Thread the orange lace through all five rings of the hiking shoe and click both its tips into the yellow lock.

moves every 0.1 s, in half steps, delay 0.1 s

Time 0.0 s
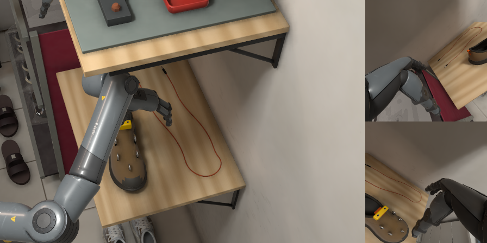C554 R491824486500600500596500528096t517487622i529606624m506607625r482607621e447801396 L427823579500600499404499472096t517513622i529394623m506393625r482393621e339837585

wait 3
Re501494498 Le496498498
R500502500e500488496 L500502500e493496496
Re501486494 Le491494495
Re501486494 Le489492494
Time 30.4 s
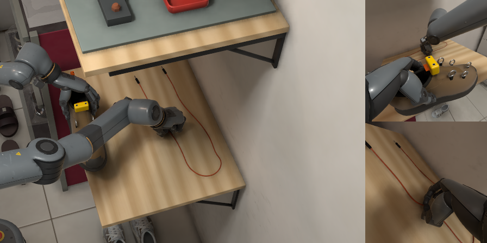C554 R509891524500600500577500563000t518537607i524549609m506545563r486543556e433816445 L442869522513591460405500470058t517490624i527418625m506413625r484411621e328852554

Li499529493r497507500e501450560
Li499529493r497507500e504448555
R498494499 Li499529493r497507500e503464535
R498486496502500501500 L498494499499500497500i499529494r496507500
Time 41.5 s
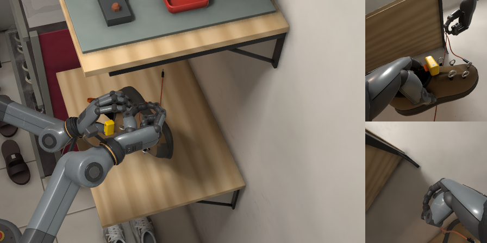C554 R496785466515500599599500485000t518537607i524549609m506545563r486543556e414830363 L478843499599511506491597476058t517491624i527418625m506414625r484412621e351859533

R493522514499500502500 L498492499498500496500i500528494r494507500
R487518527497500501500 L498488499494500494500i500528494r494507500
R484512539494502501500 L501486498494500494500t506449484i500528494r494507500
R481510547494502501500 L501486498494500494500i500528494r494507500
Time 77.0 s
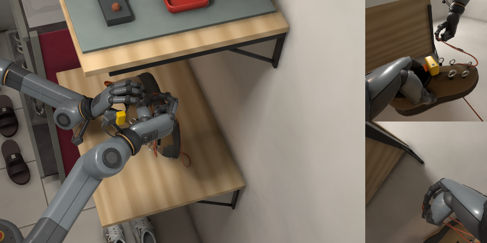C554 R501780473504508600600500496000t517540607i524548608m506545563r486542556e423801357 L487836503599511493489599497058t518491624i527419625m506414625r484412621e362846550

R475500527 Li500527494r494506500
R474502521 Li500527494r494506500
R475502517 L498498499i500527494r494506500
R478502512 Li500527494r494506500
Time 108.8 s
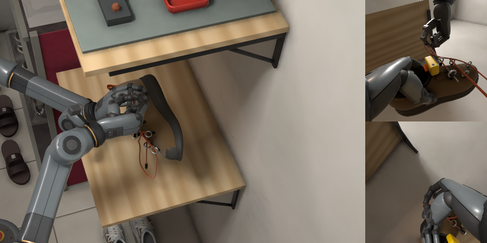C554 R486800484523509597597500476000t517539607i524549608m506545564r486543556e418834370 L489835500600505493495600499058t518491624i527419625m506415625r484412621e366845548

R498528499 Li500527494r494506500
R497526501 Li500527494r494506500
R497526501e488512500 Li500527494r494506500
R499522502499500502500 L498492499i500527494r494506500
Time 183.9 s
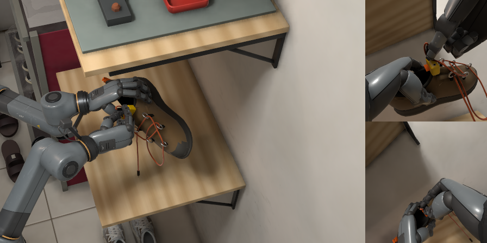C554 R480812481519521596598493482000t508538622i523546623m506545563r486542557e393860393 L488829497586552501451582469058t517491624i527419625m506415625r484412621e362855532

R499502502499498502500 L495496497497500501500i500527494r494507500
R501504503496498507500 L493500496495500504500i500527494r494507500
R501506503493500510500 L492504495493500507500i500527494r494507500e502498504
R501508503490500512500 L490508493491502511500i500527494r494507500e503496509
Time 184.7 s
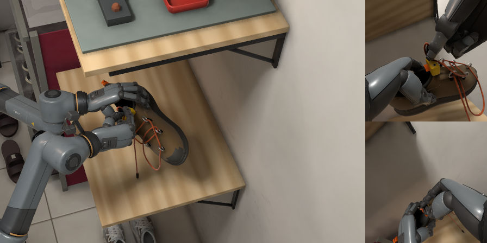C554 R481815481514534593598508483000t508538622i523546623m506545563r486542557e401857393 L485834496576565494439569461058t517491624i527419625m506415625r484412621e363854533

R502508501488500514500 L490506493490500512500i500527494r494507500
R501508503491500513500 L490504493491500511500i500527494r494507500
R501506503495500508500 L492500495494500506500i500527494r495507500
R499504502 Li500527494r495507500
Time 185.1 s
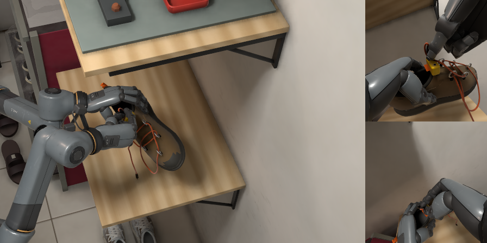C554 R481816482510540591597515482000t508538622i523546623m506545563r486542557e406855394 L484837495570571490433560456058t517491624i527419625m506415625r484412621e363854532

R499502502497500501500 Li500527494r495507500
Li500527494r495507500
Li500527494r495507500
Li500527494r495507500
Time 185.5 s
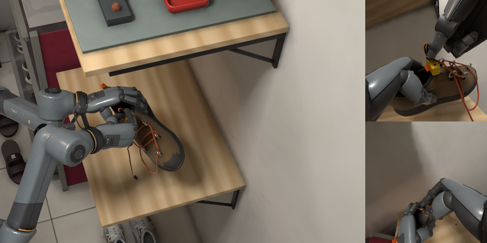C554 R481816482510541591597515482000t508538622i523546623m506545563r486542557e406855394 L484837495570571490433560456058t517491624i527419625m506415625r484412621e363855532

Rt510515496i499490496m500500501 Li500527494r495507500
Rt509508498i500499499m500499504r500499503 Li500527494r495507500
R497500501t508498500i501510501m500500506r500498507 Li500527494r495507500
Rt507493501i501516502m500498508r500499506 Li500527494r495507500
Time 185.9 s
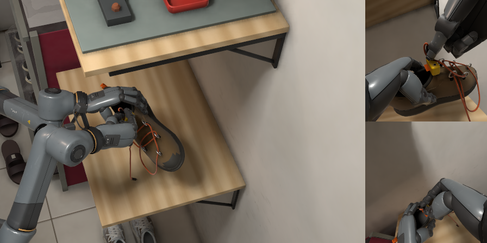C554 R481816482510541591597515482000t509537622i524549623m506544566r487541560e406855394 L484837495570571490433560456058t517491624i527419625m506415625r484412621e363855532

Rt508493501i501515501m500499508r500499506 Li500527494r495507501
R500500500t506493501i501511501m500500506r500500504 Li500527494r495507500
Rt503497501i501507501 Li500527494r495506500
Rt500499500i500501500 Li500527494r494506500
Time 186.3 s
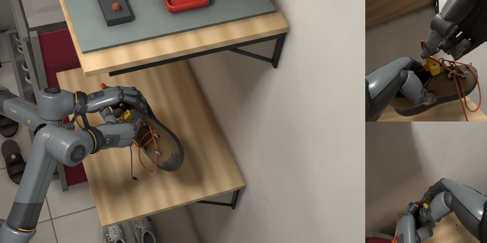C554 R482817482510541590597515482009t518529624i525565625m506544574r487541566e406855394 L484836494570570490433560456058t517491624i527419625m506415625r484412621e363854532

Rt499501500i500498500 Li500527494r494506500
R496498499t499501500i500497500 Li500527494r494506500
R492498497 Li500527494r494506500
Li500527494r494506500
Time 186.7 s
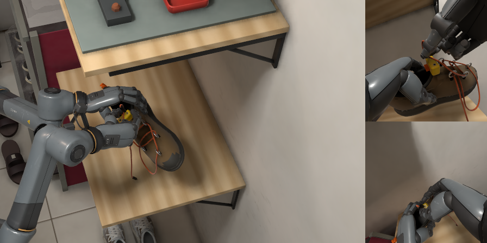C554 R481817482510541590597515482007t517530624i525563625m506544575r487541566e406855394 L484836494570570490433560456058t517491624i527419625m506415625r484412621e363854532

R495498497i500499500 Li500527494r494506500
Li500527494r494506500
Ri500498500 Li500527494r494506500
Ri500498499 Li500527494r494506500
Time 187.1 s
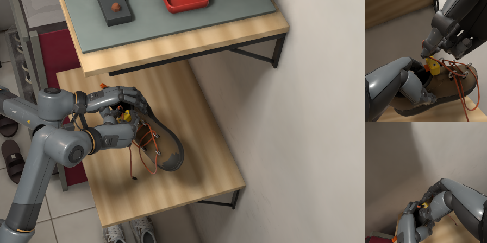C554 R481817481510541590597515482007t517530624i525564625m506544575r487541566e406855393 L484836494570570490433561457058t517491624i527419625m506415625r484412621e363855532

Ri500497499 Li500527494r494506500
Li500527494r494506500
Li500527494r494506500
Li500527494r494506500
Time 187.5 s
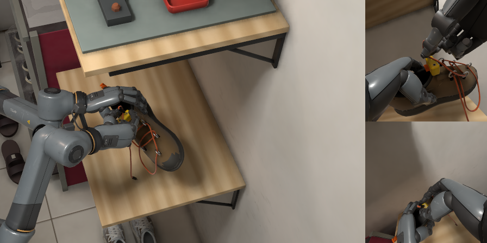C554 R481816481510541590597515482007t517530624i525562625m506544575r487541566e406855393 L484836494570570490433561457058t517491624i527419625m506415625r484412621e363855532

Li500527494r494506500
Li500527494r494506500
Li500527494r494506500
Li500527494r494506500
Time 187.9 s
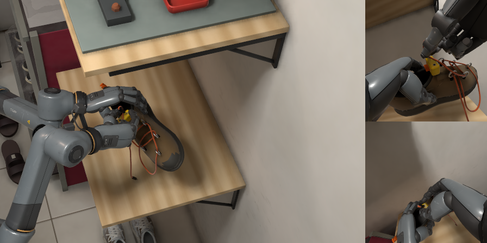C554 R481816481510541590597515482006t517530624i525562625m506544575r487541566e406855393 L484836495570570490433561457058t517491624i527419625m506415625r484412621e363855532

Li500527494r494506500
Li500527494r494506500
R497498501501500498500i500499500 Li500527494r494506500
R496496499504500493500i500500501 Li500527494r494506500
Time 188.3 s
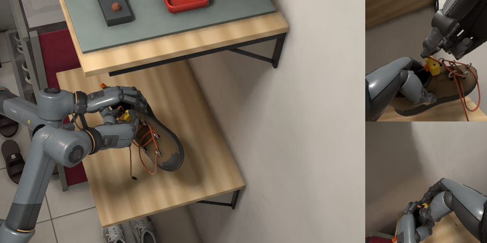C554 R481816481510541591597515482006t517530624i525561625m506544575r487541566e405855393 L484836494570570490433561457058t517491624i527419625m506415625r484412621e363855532

R491494499509500487500i500501500 Li500527494r494506500
R488490497513500480500i500501500 Li500527494r494506500
R486488496515502477500 Li500527494r494506500
R487488498516502475500 Li500527494r494506500
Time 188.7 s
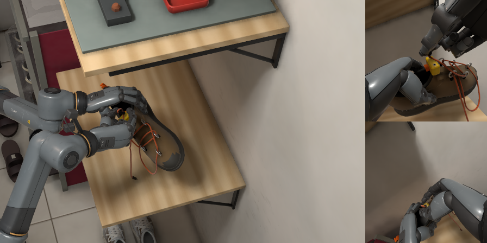C554 R479814481516532593598503482007t517530624i525562625m506544575r487541566e398858392 L484836494570570490433560456058t517491624i527419625m506415625r484412621e363854532

R488490500514500478500 Li500527494r494506500
R491494499512500486500 Li500527494r494506500
R496496499507502493500 Li500527494r494506500
R498498499 Li500527494r494506500
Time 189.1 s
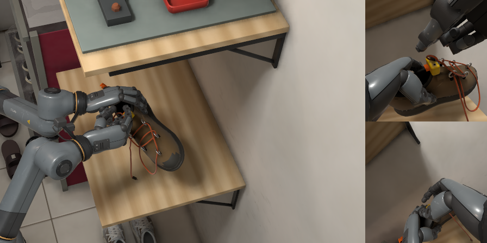C554 R477813481520522595598493482007t517530624i525562625m506544575r487541566e391861392 L484836494570570490433560456058t517491624i527419625m506415625r484412621e363854532

Li500527494r494506500
Li500527494r494506500
Li500527494r494506500
Li500527494r494506500
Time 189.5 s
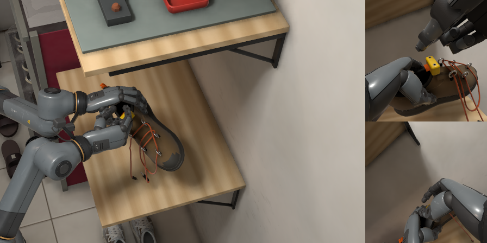C554 R477813480520522595598493481007t517530624i525562625m506544575r487541566e391861393 L484836494570570490433560456058t517491624i527419625m506415625r484412621e363854532

Li500527494r494506500
Li500527494r494506500
Li500527494r494506500
Li500527494r494506500
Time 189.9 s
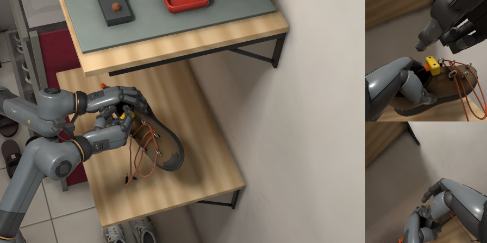C554 R477813481520522595598493481007t517530624i525562625m506544575r487541566e391861393 L484836494570570490433560456058t517491624i527419625m506415625r484412621e363855532

Li500527494r494506500
Li500527494r494506500
Li500527494r494506500
Li500527494r494506500
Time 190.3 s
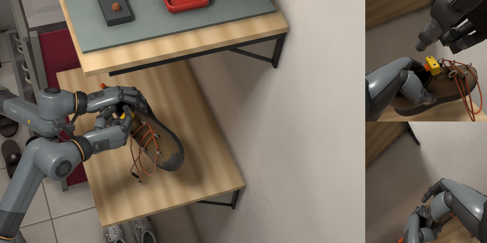C554 R477813481520522595598493481007t517530624i525562625m506544575r487541566e391861393 L484836494570570490433560456058t517491624i527419625m506415625r484412621e363854532

Li500527494r494506500
Li500527494r494506500
Li500527494r494506500
Li500527494r494506500
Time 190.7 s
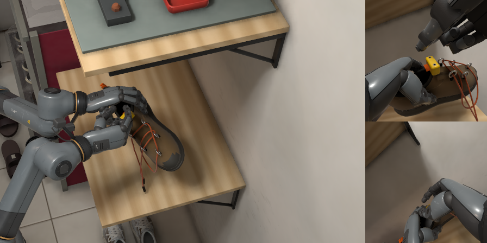C554 R477813481520522595598493481007t517530624i525562625m506544575r487541566e391861393 L484836494570570490433560456058t517491624i527419625m506415625r484412621e363854532

Li500527494r494506500
Li500527494r494506500
Li500527494r494506500
Li500527494r494506500
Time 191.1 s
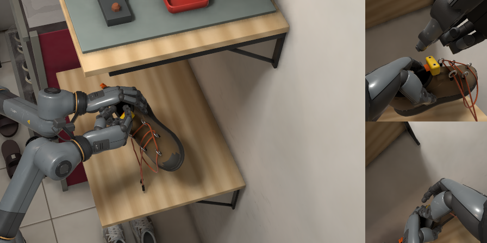C554 R477813481520522595598493481007t517530624i525562625m506544575r487541566e391861393 L484836494570570490433560456058t517491624i527419625m506415625r484412621e363854532

Li500527494r494506500
Li500527494r494506500
Li500527494r494506500
Li500527494r494506500
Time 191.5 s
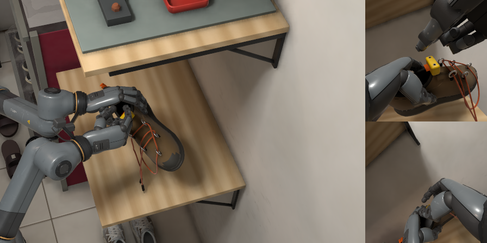C554 R477813481520522595598493481007t517530624i525562625m506544575r487541566e391861393 L484836494570570490433560456058t517491624i527419625m506415625r484412621e363854532

Li500527494r494506500
Li500527494r494506500
Li500527494r494506500
Li500527494r494506500
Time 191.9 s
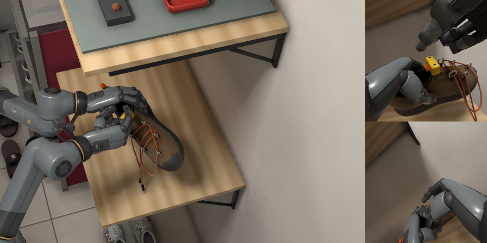C554 R477813481520522595598493481007t517530624i525562625m506544575r487541566e391861393 L484836494570570490433560456058t517491624i527419625m506415625r484412621e363854532

Li500527494r494506500
Li500527494r494506500
Li500527494r494506500
Li500527494r494506500
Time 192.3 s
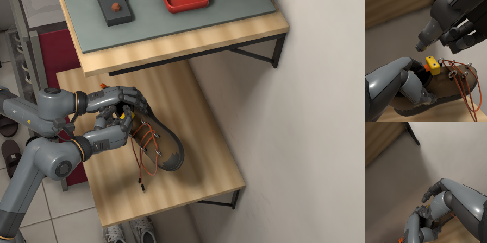C554 R477813481520522595598493481007t517530624i525562625m506544575r487541566e391861393 L484836494570570490433560456058t517491624i527419625m506415625r484412621e363854532

Li500527494r494506500
Li500527494r494506500
Li500527494r494506500
Li500527494r494506500
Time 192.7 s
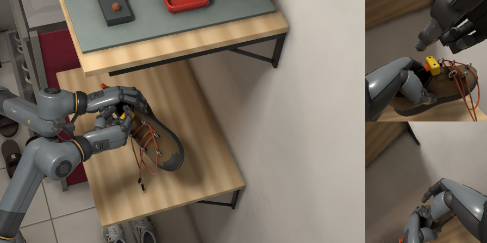C554 R477813481520522595598493481007t517530624i525562625m506544575r487541566e391861393 L484836494570570490433560456058t517491624i527419625m506415625r484412621e363854532

Li500527494r494506500
Li500527494r494506500
Li500527494r494506500
Li500527494r494506500
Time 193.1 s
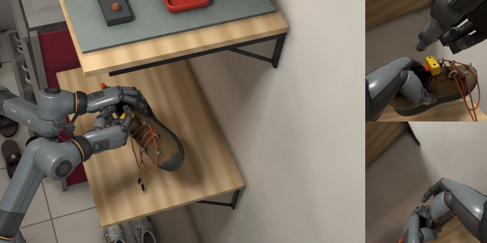C554 R477813481520522595598493481007t517530624i525562625m506544575r487541566e391861393 L484836494570570490433560456058t517491624i527419625m506415625r484412621e363854532

Li500527494r494506500
Li500527494r494506500
Li500527494r494506500
Ri500501500 Li500527494r494506500
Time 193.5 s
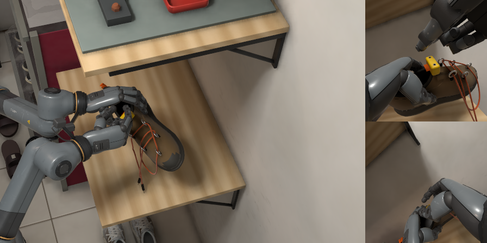C554 R477813481520522595598493481007t517530624i525562625m506544575r487541566e391861393 L484836494570570490433560456058t517491624i527419625m506415625r484412621e363854532

R498498496t500495500i501505500 Li500527494r494506500
R498496489 Li500527494r494506500
R499496476t500496500e500494474 Li500527494r494506500
R498496463 Li500527494r494506500
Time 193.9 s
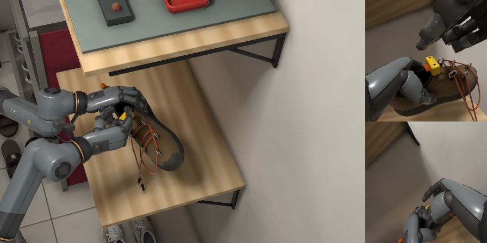C554 R477812478520522595598493481013t517526624i525567625m506544575r487541566e391860390 L484836495570570490433560456058t517491624i527419625m506415625r484412621e363855532

R502498449499500502500 L500494500499502497500i500527494r494506500
R510504437497502505500 L502492501502502494500i500527494r494506500
R519514431493506510500 L503490502505504489500i500527494r494506500
R530524426491508513500 L505490503507506486500i500527494r494506500
